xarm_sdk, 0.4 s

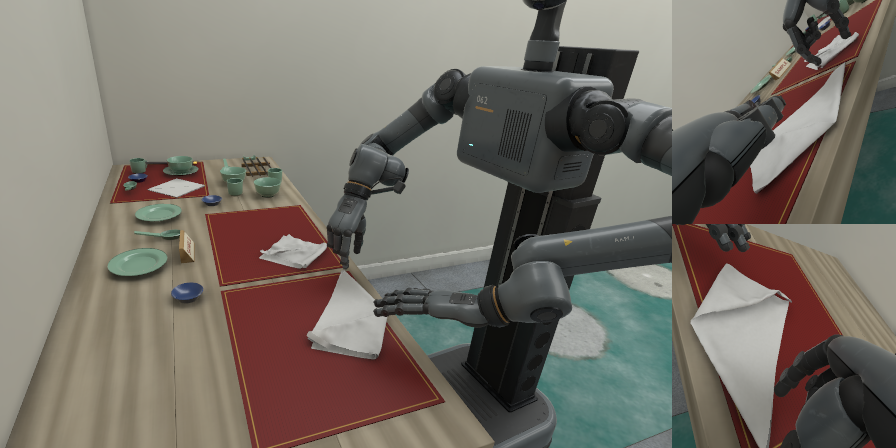R 481 -38 846, -6 -3 -100, 84 54 -7, 34, tips 17 10 124, 26 79 125, 6 44 74, -13 40 66. L 461 244 820, 18 -22 -96, -61 74 -28, 28, tips 58 -103 74, 33 -142 96, 6 -153 101, -22 -144 97. Base. Camera 889 706 1319, -40 -81 -42, -90 43 5
right.set_servo_cartesian([481.3, -37.7, 845.8, -176.0, -0.4, 122.9])
right.set_gripper_position(305)
right.move_thumb(17.1, 10.5, 123.8)
right.move_index(26.5, 79.1, 125.1)
right.move_middle(5.6, 43.7, 74.5)
right.move_ring(-13.1, 40.4, 66.4)
left.set_servo_cartesian([461.1, 244.5, 820.5, -163.5, 0.0, -140.9])
left.set_gripper_position(248)
left.move_thumb(58.2, -103.2, 73.8)
left.move_index(33.3, -142.4, 96.1)
left.move_middle(5.6, -153.0, 101.2)
left.move_ring(-21.8, -143.8, 97.4)
base.move(0.0, 0.0, 0.0)

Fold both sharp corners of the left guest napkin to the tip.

right.set_servo_cartesian([481.4, -37.8, 845.5, -175.9, -0.4, 122.9])
right.set_gripper_position(267)
right.move_thumb(17.1, 13.4, 123.8)
right.move_index(26.5, 76.5, 125.1)
right.move_middle(5.6, 43.7, 75.4)
right.move_ring(-13.2, 39.8, 66.7)
left.set_servo_cartesian([436.1, 223.8, 786.7, -160.0, -0.2, -141.6])
left.set_gripper_position(250)
left.move_thumb(57.9, -102.9, 74.5)
left.move_index(33.4, -142.4, 96.1)
left.move_ring(-21.8, -143.9, 97.3)
